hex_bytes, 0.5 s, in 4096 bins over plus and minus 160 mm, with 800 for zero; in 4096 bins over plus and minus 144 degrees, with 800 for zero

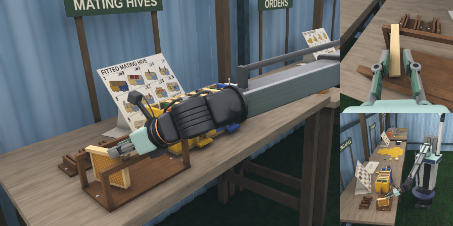R -152 285 622, -78 43 45, 50 0 87, 26. Camera 408, -3 31 95, 100 10 0

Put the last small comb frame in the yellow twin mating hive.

87385B78D7F57F980AFFF
